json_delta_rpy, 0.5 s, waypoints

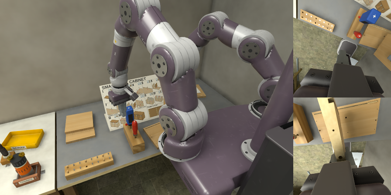R 414 -25 1020, -1 -1 -100, 11 -99 1, 22. L 386 283 1126, 0 0 -100, 21 -98 0, 0. Base. Camera -252 426 1659, 76 -31 -57, -39 -92 -2

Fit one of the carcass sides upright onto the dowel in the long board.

{"right": {"position": {"x": 6.8, "y": 40.2, "z": -1.6}, "rotation": {"roll": 0.2, "pitch": -0.2, "yaw": 0.0}, "grip": 0.13}, "left": {"position": {"x": 0.0, "y": -2.5, "z": 0.7}, "rotation": {"roll": 0.2, "pitch": 0.0, "yaw": 0.0}}, "base": {"forward": 0.0, "left": -0.2, "turn_left": 0.0}}
